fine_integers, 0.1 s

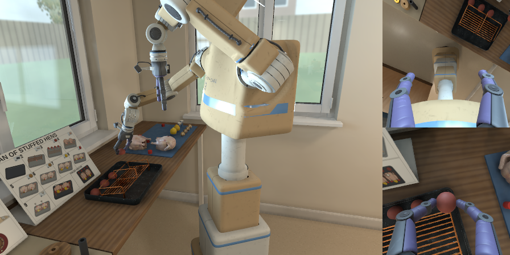R 471 -428 113, 31 -31 -90, -70 -71 1, 37, tips 0 -27 146, 0 27 146. L 284 -20 453, 0 0 -100, 0 -100 0, 126, tips 0 75 146, 0 -74 147. Base. Camera 391 902 659, -22 -92 -32, -97 24 -3
47129,-42764,11287,26820,-11002,6123,3679,0,-2684,14558,0,2655,14608,28436,-1986,45283,-31407,14,11,12610,0,7455,14602,0,-7401,14657,0,0,0

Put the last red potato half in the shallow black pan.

48494,-41682,11111,27184,-10398,6287,2226,0,-1438,14221,0,849,14084,28429,-2005,45278,-31400,10,3,12610,0,7455,14602,0,-7401,14657,1,-7,-5
